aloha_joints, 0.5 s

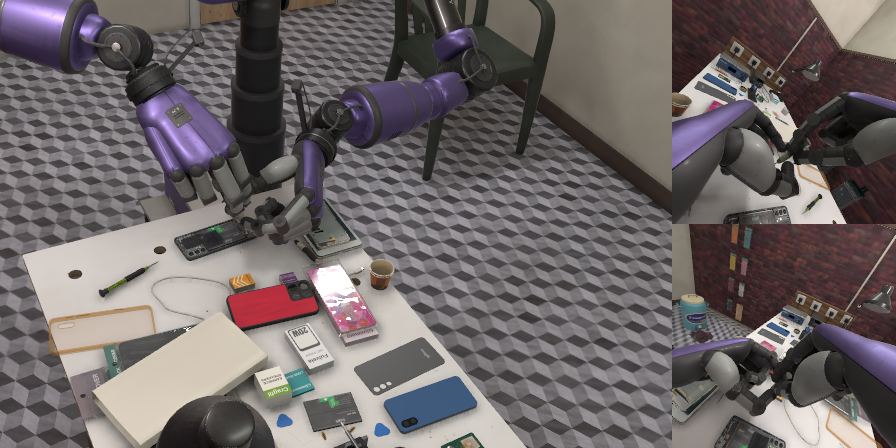R joints 99 78 -101 129 58 -43 64, 687 -367 166, 9 31 -95, 99 11 13, 0, tips 25 72 217, 42 93 220, 10 94 219, -18 75 98, -39 74 89. L joints 54 7 -79 94 -11 -36 143, 697 -363 122, 4 -97 -25, -100 -4 0, 11, tips 30 -55 196, 30 -109 198, 11 -76 130, -17 -70 116, -38 -68 105. Torso joints 397. Camera 1810 -852 1126, -65 42 -64, 48 87 8
[0.935, 0.117, -1.384, 1.641, -0.193, -0.622, 2.490, 0.06, 0.030, -0.055, 0.196, 0.030, -0.109, 0.198, 0.011, -0.076, 0.130, -0.017, -0.070, 0.116, -0.038, -0.068, 0.105, 1.726, 1.353, -1.763, 2.246, 1.005, -0.754, 1.111, 0.00, 0.025, 0.072, 0.217, 0.042, 0.093, 0.220, 0.010, 0.094, 0.219, -0.018, 0.075, 0.098, -0.039, 0.074, 0.089, 0.397]

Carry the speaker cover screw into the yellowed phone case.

[0.936, 0.117, -1.385, 1.641, -0.193, -0.622, 2.490, 0.00, 0.029, -0.062, 0.196, 0.031, -0.098, 0.198, 0.011, -0.076, 0.130, -0.017, -0.070, 0.117, -0.037, -0.068, 0.104, 1.726, 1.354, -1.763, 2.246, 1.005, -0.754, 1.110, 0.00, 0.027, 0.079, 0.215, 0.040, 0.087, 0.218, 0.010, 0.092, 0.218, -0.017, 0.075, 0.098, -0.038, 0.073, 0.090, 0.397]
